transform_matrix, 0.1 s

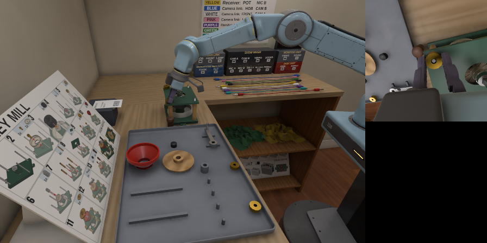R 822 -21 118, 34 7 -94, 21 -98 0, 25. Camera 710 713 451, 8 -86 -50, -100 -9 0
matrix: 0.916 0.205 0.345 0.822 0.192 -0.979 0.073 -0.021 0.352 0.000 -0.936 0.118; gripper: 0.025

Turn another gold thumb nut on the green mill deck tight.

matrix: 0.934 0.067 0.352 0.824 0.062 -0.998 0.024 -0.020 0.352 0.000 -0.936 0.119; gripper: 0.015
